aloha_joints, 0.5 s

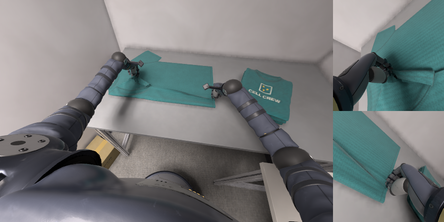R joints 46 21 -52 79 25 -65 36, 646 -105 37, 0 0 -100, 99 15 0, 0, tips 16 49 119, 17 61 125, 4 55 124, -12 53 122, -28 55 109. L joints 40 34 -24 63 34 -58 13, 679 407 39, 0 0 -100, -99 -16 0, 0, tips 17 -51 120, 24 -60 127, 4 -52 124, -12 -48 122, -28 -50 109. Torso joints 723. Base. Head 17 57. Camera 117 21 621, 52 16 -84, 29 -96 0
[0.703, 0.602, -0.419, 1.096, 0.585, -1.020, 0.229, 0.00, 0.017, -0.051, 0.120, 0.024, -0.060, 0.127, 0.004, -0.052, 0.124, -0.012, -0.048, 0.122, -0.028, -0.050, 0.109, 0.795, 0.368, -0.916, 1.378, 0.439, -1.135, 0.633, 0.00, 0.016, 0.049, 0.119, 0.017, 0.061, 0.125, 0.004, 0.055, 0.124, -0.012, 0.053, 0.122, -0.028, 0.055, 0.109, 0.723, 0.000, 0.000, 0.000, 0.299, 1.001]

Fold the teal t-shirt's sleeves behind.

[0.704, 0.595, -0.420, 1.078, 0.582, -1.006, 0.224, 0.00, 0.020, -0.075, 0.105, 0.019, -0.033, 0.115, 0.004, -0.043, 0.120, -0.012, -0.049, 0.122, -0.028, -0.051, 0.109, 0.795, 0.365, -0.916, 1.369, 0.438, -1.128, 0.631, 0.00, 0.020, 0.071, 0.106, 0.020, 0.039, 0.116, 0.005, 0.048, 0.120, -0.012, 0.053, 0.122, -0.028, 0.055, 0.109, 0.723, 0.000, 0.000, 0.000, 0.296, 1.001]
